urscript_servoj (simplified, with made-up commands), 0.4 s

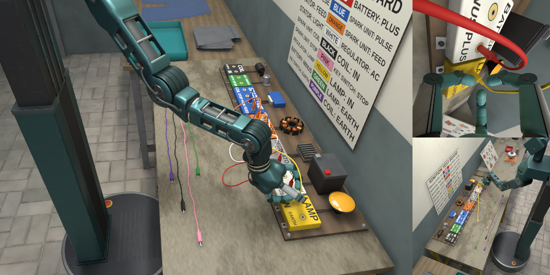R joints 42 36 52 6 -76 -29, 582 -367 69, 78 -20 -59, 58 -13 80, 24, tips 0 -21 136, 17 10 137, -18 10 136. Torso joints 746. Base. Camera 232 -894 755, 13 75 -65, 99 -14 3
servoj([0.7379, 0.6328, 0.9105, 0.1044, -1.3300, -0.5143])
rq_move(214)
set_thumb([0.000, -0.021, 0.136])
set_index([0.017, 0.010, 0.137])
set_middle([-0.018, 0.010, 0.136])
set_torso([0.746])
set_base([0.000, 0.000, 0.0000])

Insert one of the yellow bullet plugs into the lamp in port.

servoj([0.7353, 0.5216, 1.2985, 0.0967, -1.7014, -0.4206])
rq_move(213)
set_thumb([0.000, -0.021, 0.137])
set_index([0.018, 0.010, 0.136])
set_base([0.000, 0.000, -0.0001])
